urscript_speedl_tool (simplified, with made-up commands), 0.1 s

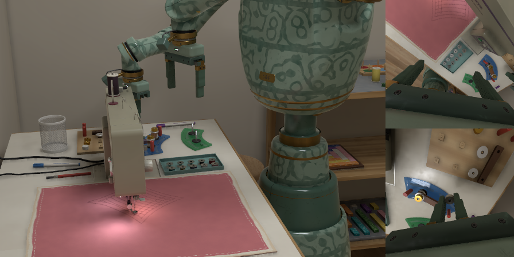R -196 613 1885, -1 100 1, -64 -1 76, 19. L -29 444 1605, 0 100 0, -63 0 78, 110. Base. Camera 696, -1 33 94, 100 2 0

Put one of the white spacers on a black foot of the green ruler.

right: speedl(in_tool([-0.220, -0.108, 0.002, 0.00, 0.00, 0.00]), a=5)
right: rq_move(219)
left: speedl(in_tool([0.000, 0.000, 0.000, 0.00, 0.00, 0.00]), a=5)
left: rq_move(0)
set_base([0.000, 0.000, 0.00])
